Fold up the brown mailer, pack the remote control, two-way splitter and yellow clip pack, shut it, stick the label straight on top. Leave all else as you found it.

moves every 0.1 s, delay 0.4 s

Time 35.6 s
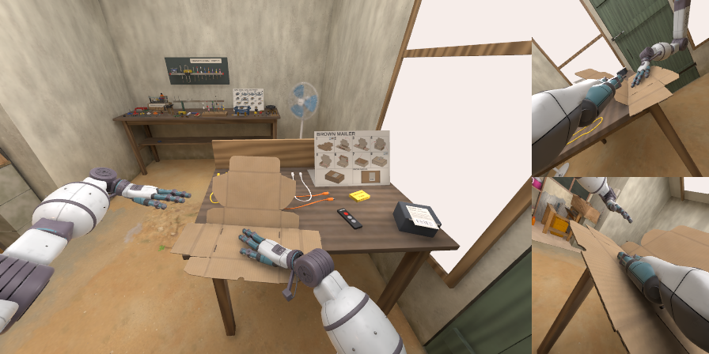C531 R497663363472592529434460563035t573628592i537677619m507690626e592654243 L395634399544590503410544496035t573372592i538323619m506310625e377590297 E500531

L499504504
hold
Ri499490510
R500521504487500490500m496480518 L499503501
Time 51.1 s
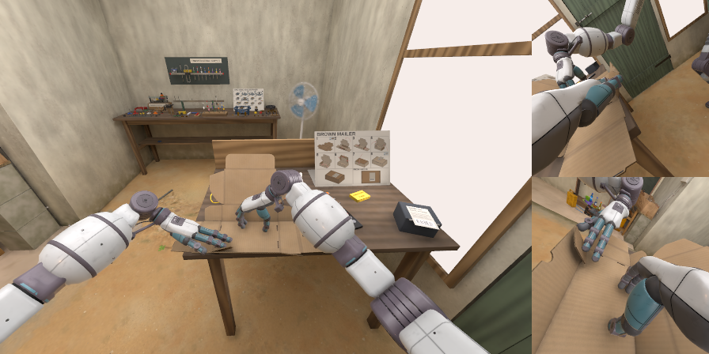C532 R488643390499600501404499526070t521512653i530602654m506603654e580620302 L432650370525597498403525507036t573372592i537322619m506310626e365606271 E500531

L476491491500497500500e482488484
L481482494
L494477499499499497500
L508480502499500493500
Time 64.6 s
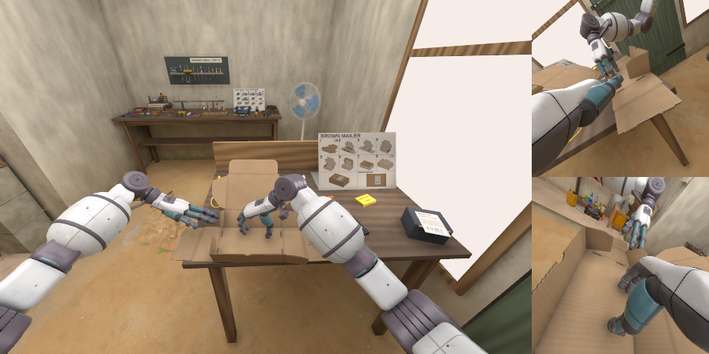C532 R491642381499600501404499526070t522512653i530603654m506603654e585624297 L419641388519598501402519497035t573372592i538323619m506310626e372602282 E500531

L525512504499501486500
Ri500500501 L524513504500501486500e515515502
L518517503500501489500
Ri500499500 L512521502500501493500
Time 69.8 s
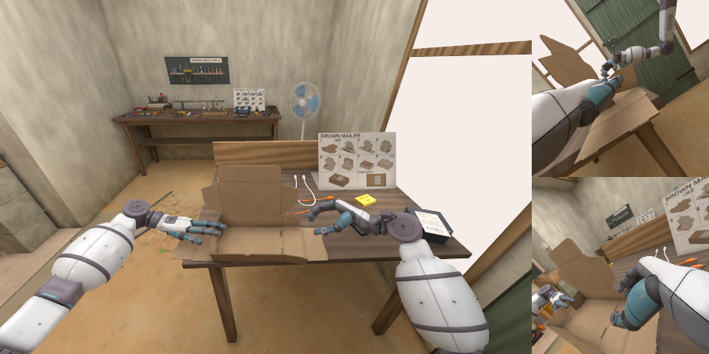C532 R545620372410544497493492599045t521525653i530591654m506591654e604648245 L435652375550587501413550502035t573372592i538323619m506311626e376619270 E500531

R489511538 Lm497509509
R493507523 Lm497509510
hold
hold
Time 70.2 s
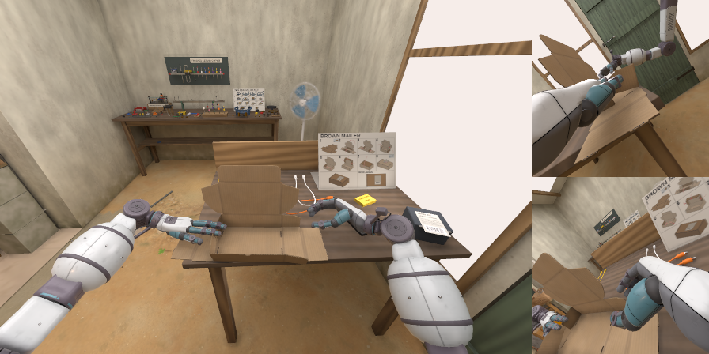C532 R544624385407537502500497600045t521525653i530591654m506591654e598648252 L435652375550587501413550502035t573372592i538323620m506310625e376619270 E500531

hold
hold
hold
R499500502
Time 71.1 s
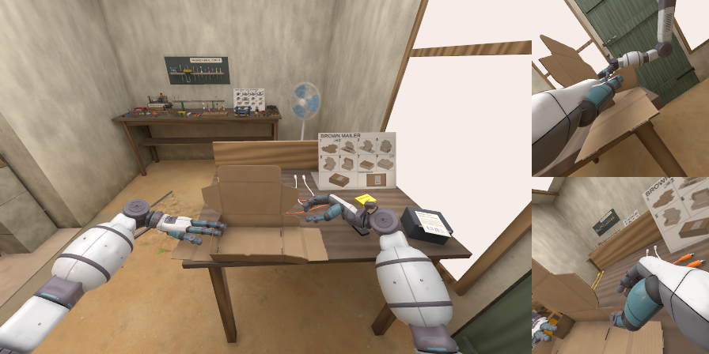C532 R542625391407537502501496600045t521525653i530591654m506591654e596647257 L435652375550587501413550503035t573372592i538323620m506310625e376619270 E500531

R489505501 Lm497510510
R478508501
R473510502 Lm497510510
R474509502
R475509502e483506500
R474509501
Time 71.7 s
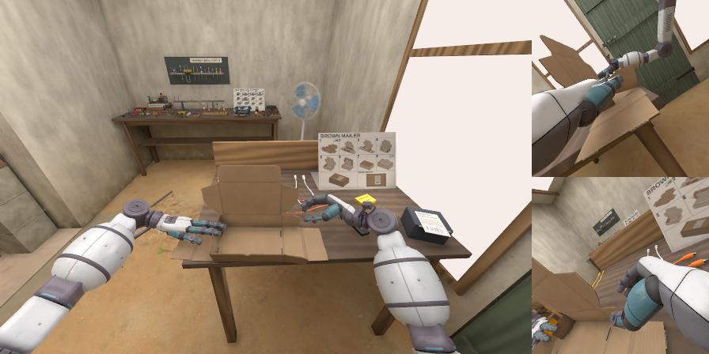C532 R536627391407537502501496600045t521525653i530591654m506591654e594648257 L435652375550587501413550503035t573372592i538323620m506311626e376619270 E500531

R473510501 Lm498509509
R474509502
R475509502
R477508501 Lm497509510
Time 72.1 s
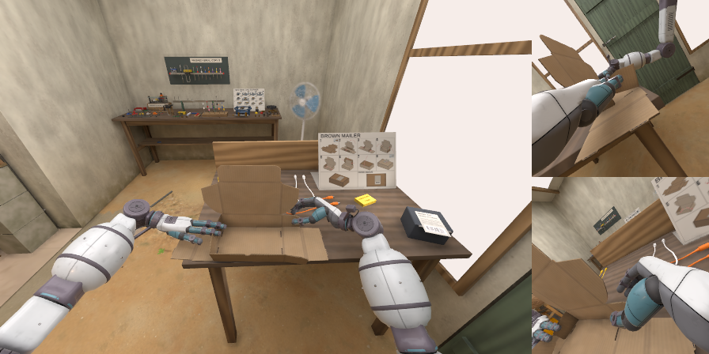C532 R527630391407537502501496600045t521525653i530591654m506591654e587650257 L435652375550587501413550503035t573372592i538323619m506311626e376619270 E500531

R485506501 Lm497509510
Lm497509510
Lm497509510
hold
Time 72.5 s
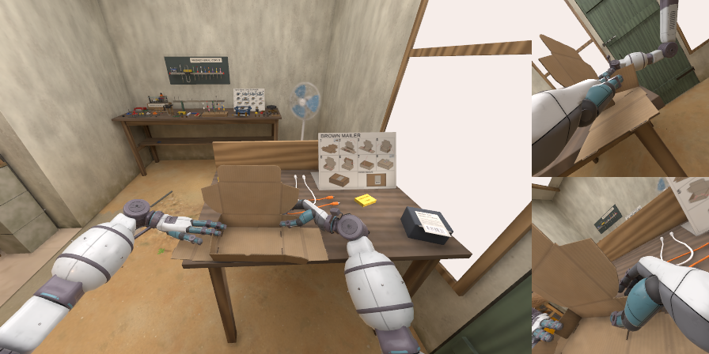C532 R516633391407537502501496600045t521525653i530591654m506591654e581652257 L435652375550587501413550503035t573372592i538323620m506311626e376619270 E500531

Rt500502500i500499500m500499500
Rt500505500i500496500m500495500
Rt500505500
Rt500504500i500496500m500495500
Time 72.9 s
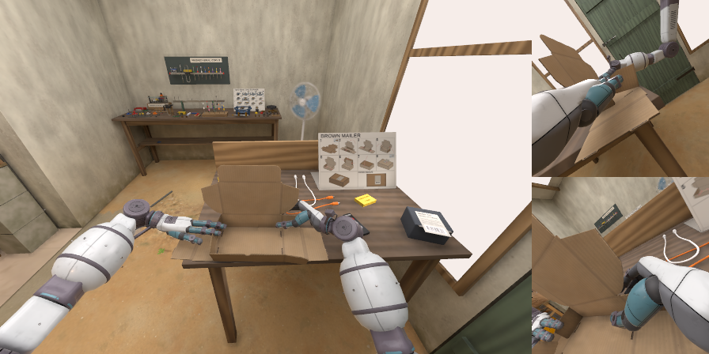C532 R515634391407537502501496600045t521525653i530591654m506591654e581652257 L435652375550587501413550502035t573372592i538323620m506310625e376619270 E500531

Rt500504500i500496500m500495500
Ri500496500m500495500
Rt500504500i500496500m500495500 Lm497510511
Rt500504500i500496500m500495500
Rt500504500i500496500m500495500
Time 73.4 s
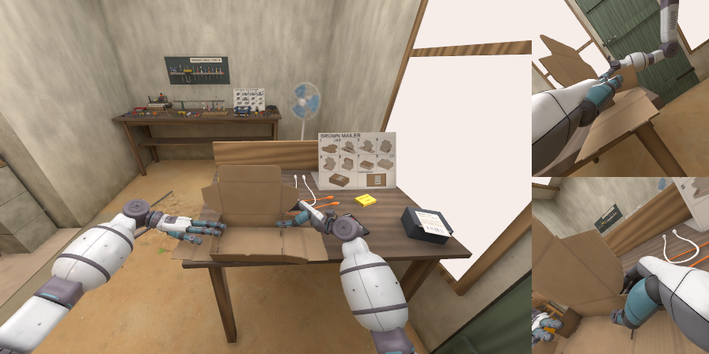C532 R515634391407537502501496600035t522531653i530586654m506585654e581652257 L435652375550587501413550502035t573372592i538323620m506310625e376619270 E500531

Rt500504500i500496500m500495500 Lm497510510
Rt500504500i500496500m500495500
Rt500504500i500496500m500495500 Lm497510510
Rt499504500i500496500m500495500
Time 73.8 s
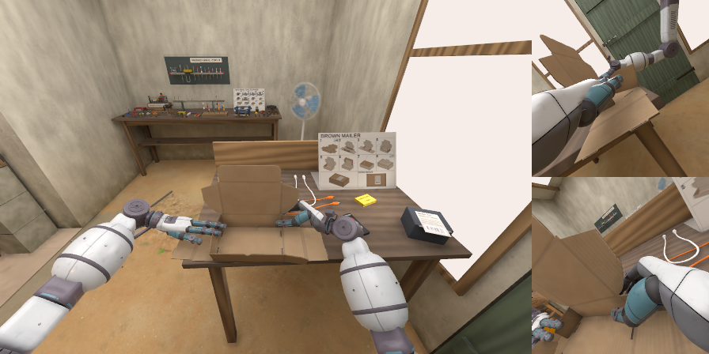C532 R515634391407537502501496600024t522535653i530581654m506579654e581652257 L435652375550587501413550503035t573372592i538323620m506310625e376619270 E500531

Rt499504500i500496500m500495500
Rt500504500i500495500m500495500
Rt500505500i500495500m500499500
Rt500505500i500495500m500501500
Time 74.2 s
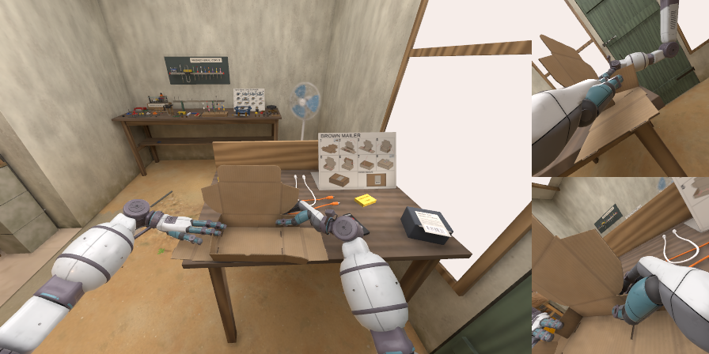C532 R515634391407537502501496600014t522540653i530576654m506573654e581652257 L435652375550587501413550502035t573372592i538323620m506311626e376619270 E500531

Rt500505500i500495500
Rt500505500i500495500 Lm496508509
Rt500504499i500497499m500498499
Rt501513495i500492496m500494498
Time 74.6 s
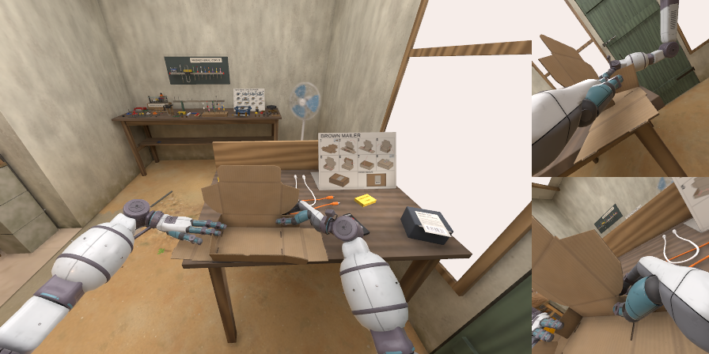C532 R515634391407537502501496600004t521545653i530570655m506569655e581652257 L435652375550587501413550502035t573372592i538323620m506311626e376619270 E500531

R499502501t503522490i499486493m500492496 Lm497509510
Rt503524490i499484493m501492497
Rt503524490
R500501501503500499500
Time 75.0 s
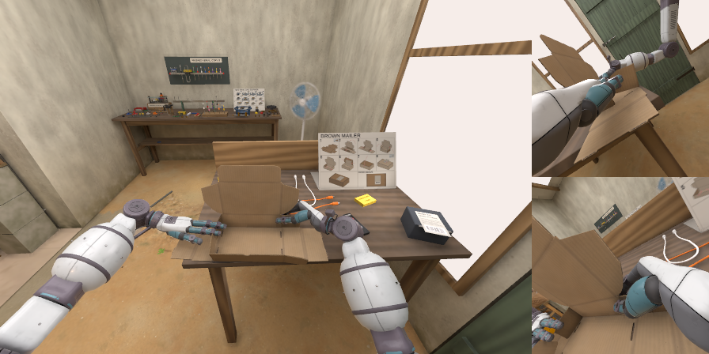C532 R515634391407537502501496600000t521549653i530568655m506568654e581652257 L435652375550587501413550503035t573372592i538323620m506310625e376619270 E500531

R500501500506500499500 L499504501
R500501499507500500500 L497493501e492491501
R500501499506500500500 L494479500
R500501499506500500500 L485468497m498508508
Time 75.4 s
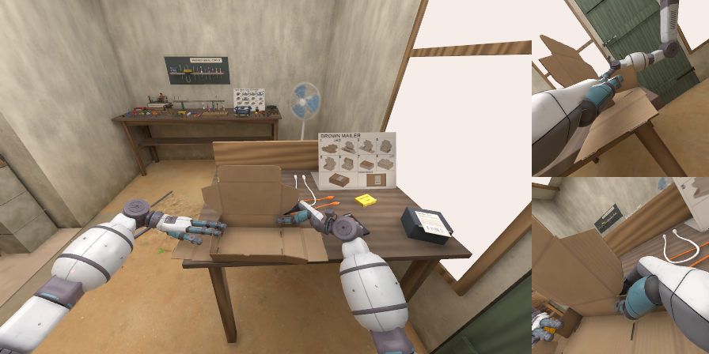C532 R515634391407537502501496600000t522549653i529567654m506567654e581652257 L435652375550587501413550503036t573372592i538323620m506309625e376619270 E500531

R500501499507500500500 L478463492499499502500m501497497
R500501499507500500500 L474463489m503494493
R500501498507500500500 L475469489m503493492
R499501498507500500500 L484483494m502495494
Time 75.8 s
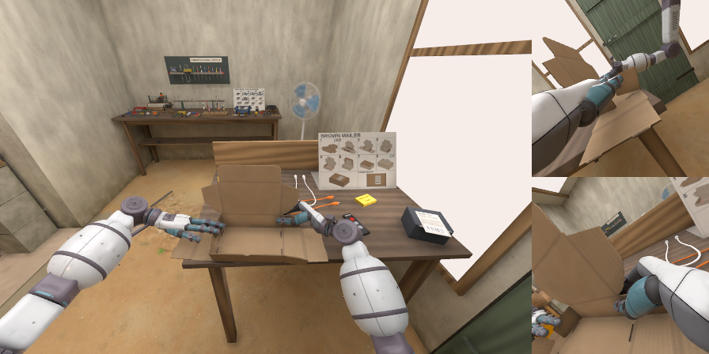C532 R515634391408538506501486599000t522549653i529568654m507566654e580653254 L433646374548588500412548501031t573372592i538323620m503318634e372615269 E500531

R499501499507500500500t501523491i500482493e505500496 L495495498
R500501500507500500500e511499497
R501501499507499500500e510499497
hold
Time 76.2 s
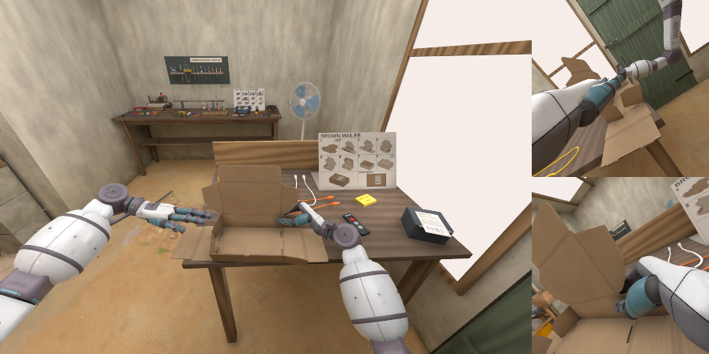C532 R515634390408537510501476597000t523550653i529568655m507565654e579655252 L422632370547588501412547501034t573372592i538323619m506313628e365610265 E500531

hold
Ri498480491m500497498
hold
hold
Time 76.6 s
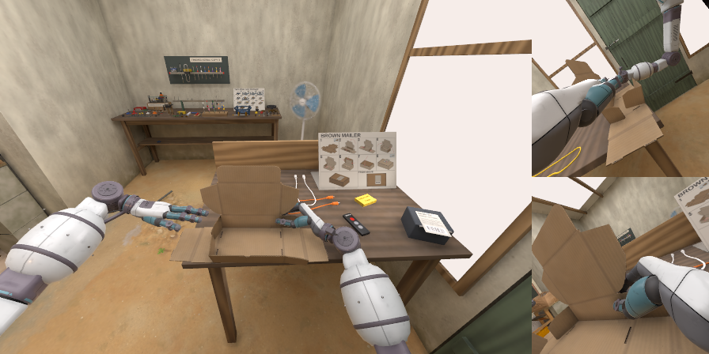C532 R515634390408536513501467594000t524550653i531569655m507564653e582654250 L422631370547588500412547501035t573372592i538323620m507311626e364610265 E500531

hold
R500500499
R500499498
hold
Rt498523491m500498499
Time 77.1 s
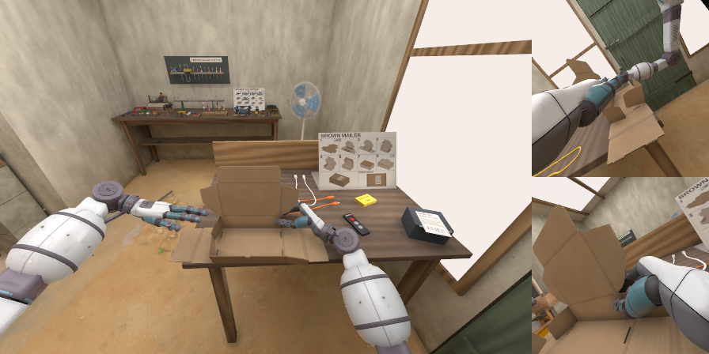C532 R515634390408536513501467594000t524550653i532569655m507564653e582654250 L422631370547588500412547500035t573372592i538323620m507311626e365610265 E500531

hold
hold
Lt504502501i499502502m500501502
Lt521521513i494512513m499522517
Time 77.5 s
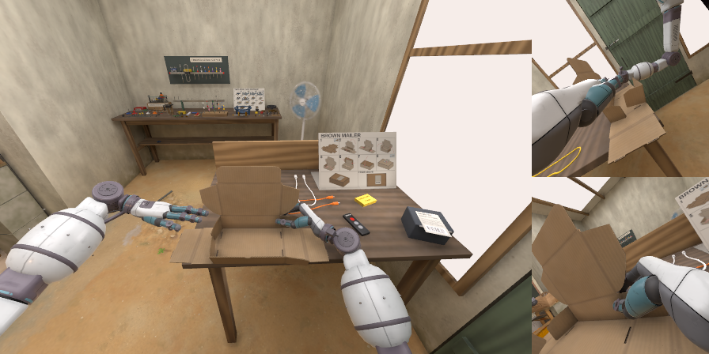C532 R515634389408536513501467594000t524550653i532569655m507565653e582654250 L422631370547588500412547500035t573372592i538323620m507311626e365610265 E500531

Lt526555535i489524522m499587527
Lt501589553i488534526m501624487
Lt450607549i490533519m503601451
Lt427589526i495524511m503545448
Rt497523490 Li498512505
Lt478523496m500503491
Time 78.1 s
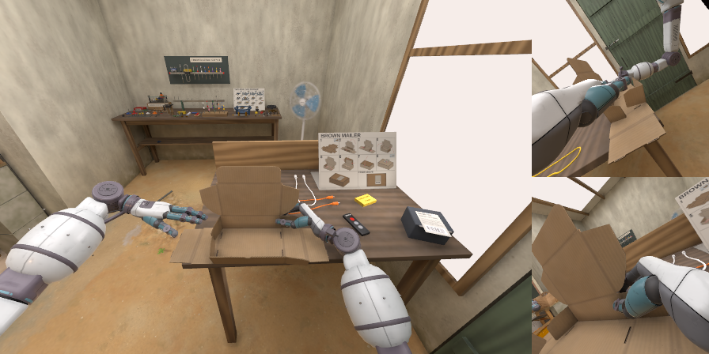C532 R515634389408536513501467594000t524550653i532569655m507565653e582654250 L422631370547588500412547501030t597424626i527346641m505400650e365610265 E500531

Lt490508497m500501494
hold
hold
hold
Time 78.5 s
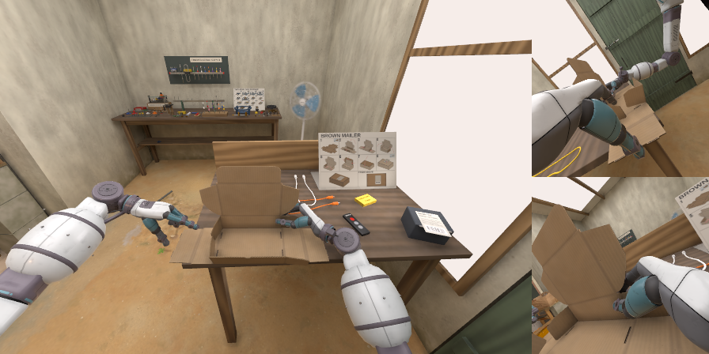C532 R515634389408536513501467594000t524550653i532569655m507565653e582654250 L422631370547588500412547501082t527511653i522370652m508446598e365610265 E500531

hold
hold
hold
hold
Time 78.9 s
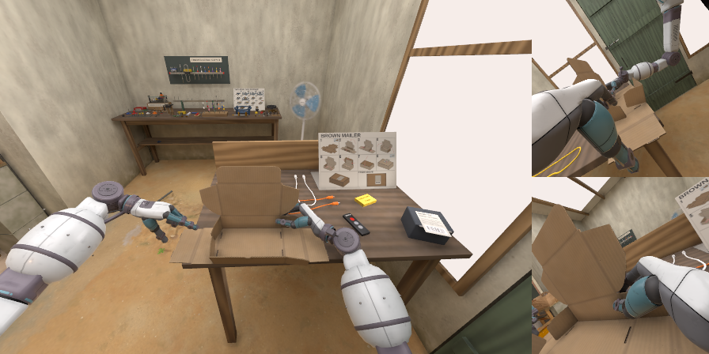C532 R515634389408536513501467594000t524550653i532569655m507565653e582654250 L422631370547588500412547500085t522514652i522370653m508446594e365610265 E500531

L496502496500499497500t500493502i500508502
Rt496522490i497479490m500498499 L492503492500497495500t500489502i500512502
L489504489501496493500t500487501i500513501
L489504488501496492500t500488500i500511500e492506478
L489505488501495492500t499489500i499510500e493506477
L488504488501495492500t499490500i499510500e495507477
L488504488501496491500t500489500i500510500e497508478
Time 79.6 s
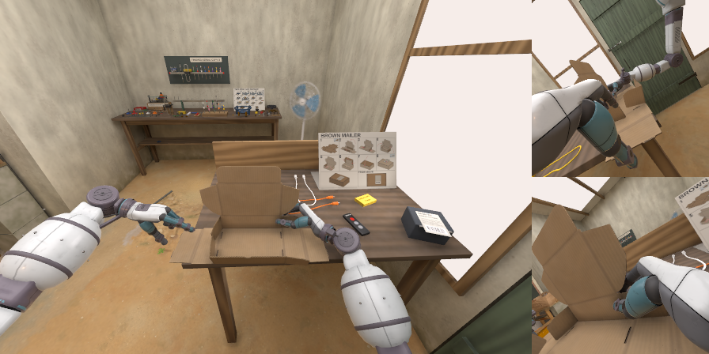C532 R515634389408536513501467594000t523550653i530569655m506565653e582654250 L419632367553585503415553498068t522503654i522383655m508446594e363612260 E500531

L488506488501496491500t500489500i500511500
L488506488501496492500t500490500i500511500
L489505488500495492500t500490500i500511500
L489504488500495492500t500491500i501511500
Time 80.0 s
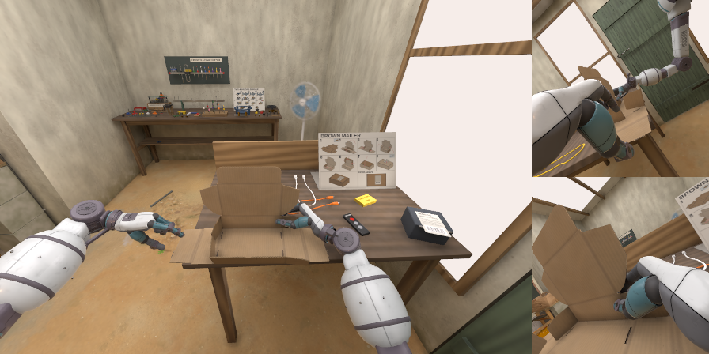C532 R515634390408536513501467594000t523550652i530569655m506565653e582654250 L414634361564577509424564493046t521488653i521397655m508446594e360615250 E500531

L489505487501496492500t500491500i501511500
L489506488501496492500t500491500i500505500
L490508489501496492500t500501500i500501500
L491512489501496492500t501495499i501507499m500499498
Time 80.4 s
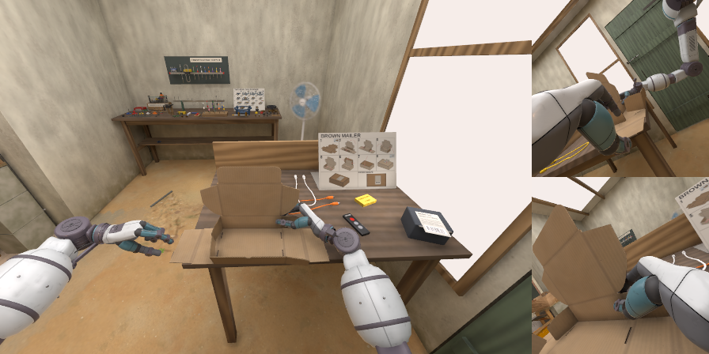C532 R515634390408536513501467594000t523550652i530569655m506565653e582654250 L409636356571568515433573488027t521476653i522411655m508446593e360619241 E500531

L492518490501496493500t500499500i500502500m500499500
Rt496522491i499479491m500499500 L496522494500498495500t500496500i500501500e507510492
L499522498500499497500t500494499i500505499m500500499e507508499
L501523500t500499500i500499500m501500500e508507502
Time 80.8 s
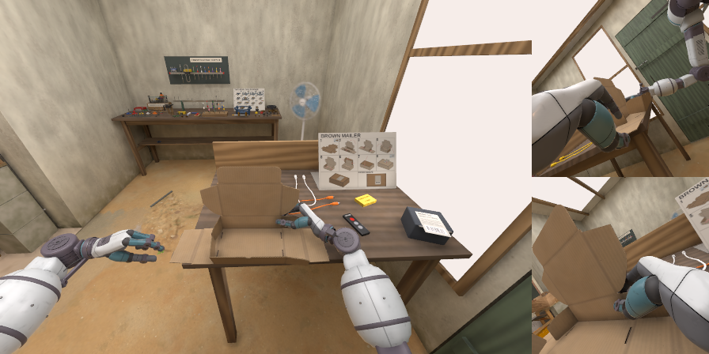C532 R515634389408536513501467594000t523550652i530569655m506565653e582654250 L406639352577560520441580486021t521472653i523416655m508446593e362624233 E500531

L503523501t500499500i500501500e508507503
L503522501t500501501i500497501m500500501e507506504
L503522501e507506505
L502520501i500499500e507505505
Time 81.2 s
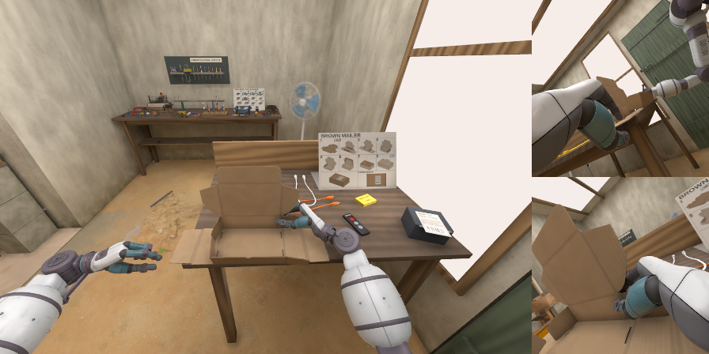C532 R515634389408536513501467594000t523550653i532569655m506565654e582654250 L405648350580556522446583485013t521466653i523420654m508446592e366628231 E500531

L504519502e507505505
L512511506e507505506
L522504510e508506506
L526500512e509506507
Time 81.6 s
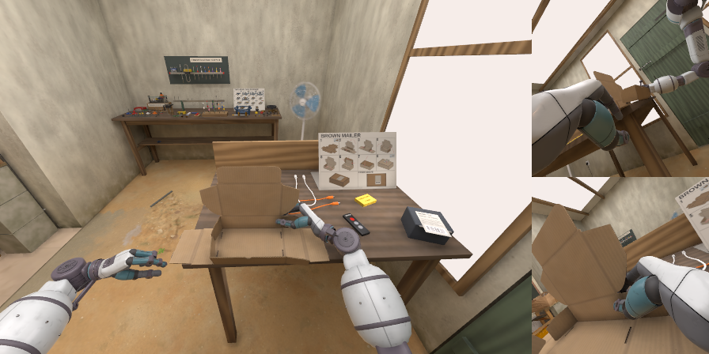C532 R515634389408536513501467594000t523550653i532569655m506565654e582654250 L406658351580556522446583485016t521467654i523417655m509446593e369630233 E500531

L524499510e508505506
L514499506
hold
hold
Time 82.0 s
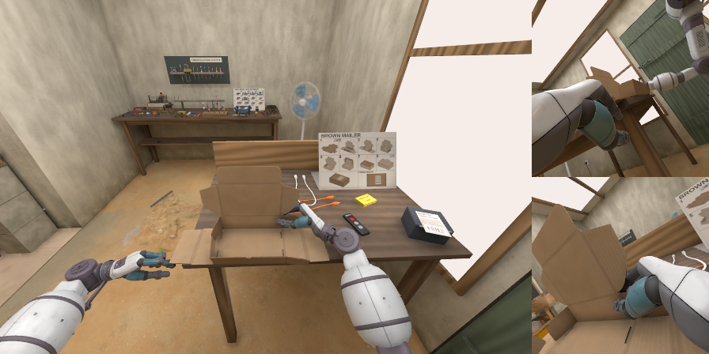C532 R515634389408536513501467594000t523550653i532569655m506565654e582654250 L414660354580556522446583485016t521467654i523417655m509446593e373633236 E500531

L500500500i499499500
L500498500
L498487500500500502500
L496474501499500504500
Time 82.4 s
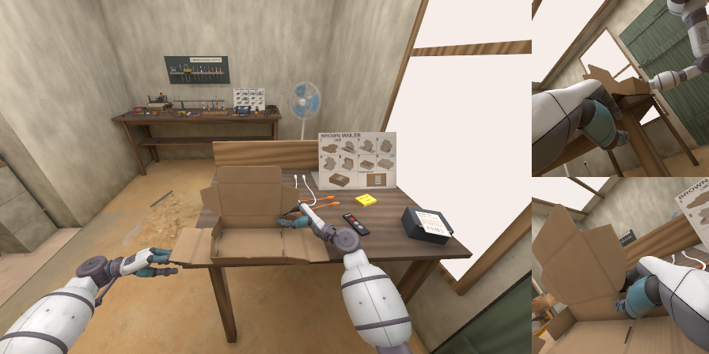C532 R515634389408536513501467594000t523550653i532569655m506565654e582654250 L417660356580556522446583485016t521467654i523417655m509446593e374634237 E500531

L497467502499501505500
R500500499501500500500 L500467503499502505500e484483504
R500501500 L503467505499503505500e484482508
L505467506498503505500
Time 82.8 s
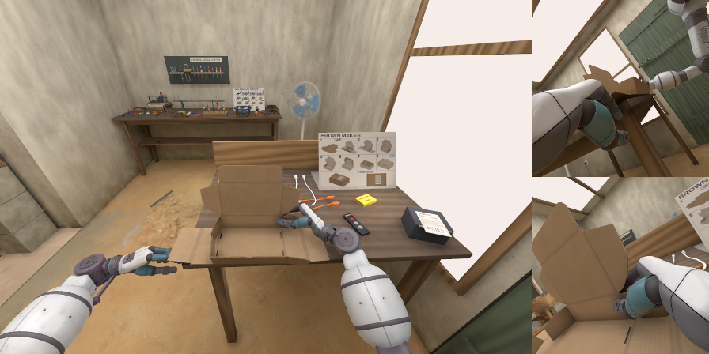C532 R515634389408536513501467594000t523550653i532569655m506565654e582654250 L417655356578559522444581484016t521467654i523417655m509446593e371631236 E500531

R500501500 L509469507498504507500
Rt494522491 L512468508499504508500
L513469509499504508500
L515471509498504508500
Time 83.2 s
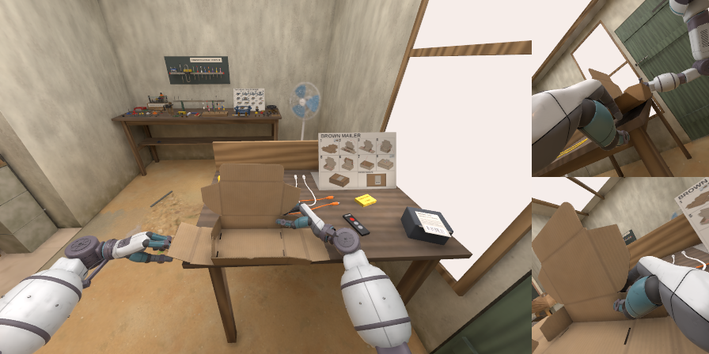C532 R515634389407535513501467594000t524550653i532570655m506565654e582654250 L417641358574565517437576485016t521467654i523417655m509446593e365624239 E500531

L519474508498504509500i500498501e493481521
L522477508499504510500
Rt494521491i497477490 L524479507499504510500
L526481507499504510500
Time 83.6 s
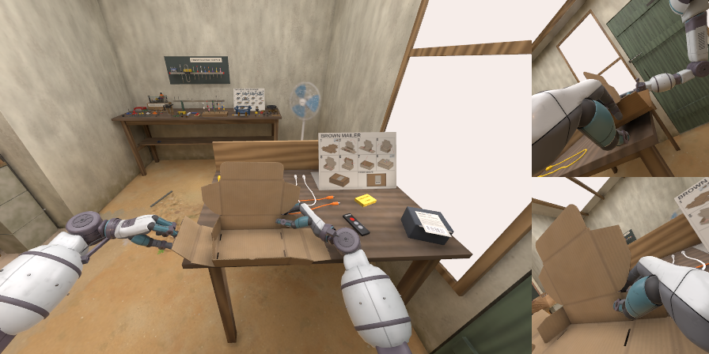C532 R515634390407536513501467595000t524550653i532570655m506565654e582654250 L423628361566574511427567488015t521467654i523418654m509446593e361617247 E500531

L526484508499504510500
L526488508499504510500
L526493507500504510500
L528496507500504511500i498493500
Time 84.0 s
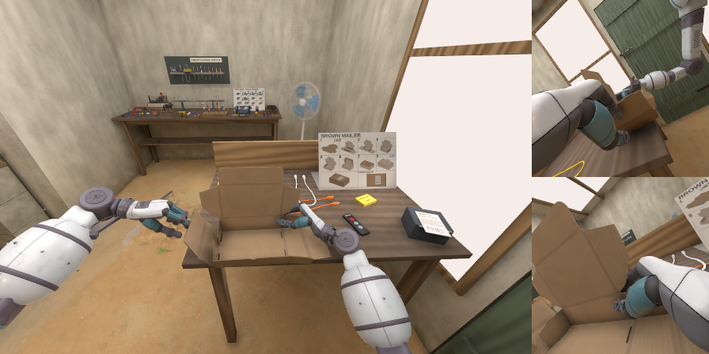C532 R515634389407536513501467594000t521550652i529569655m506566654e582654250 L432619364555584506417555491016t521467654i523416655m509446593e360610257 E500531

Rt504522491i501482493m500493496 L531499508499503511500i497487501e511490526
L533502508499503512500i496482502
L532507506499502512500i495475505
L530512504500500513500i494467506
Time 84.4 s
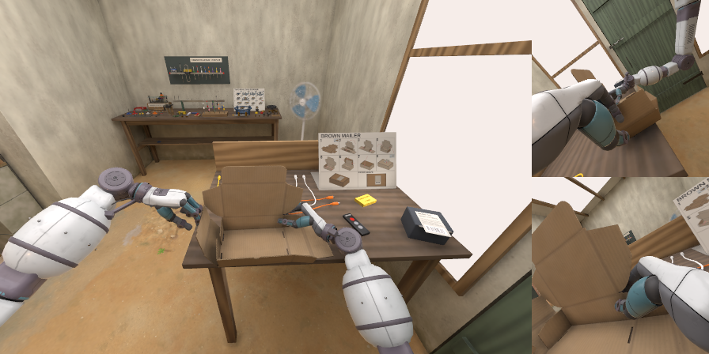C532 R517633390408535514502467594000t520551652i528570655m506567654e583654250 L442615367542591502409542497010t521467654i525429653m509446593e363606268 E500531

L526515502500499513500i493462507
L524514501500499513500i493458506
L510512501500500512500
L504510500500500511500i498494500
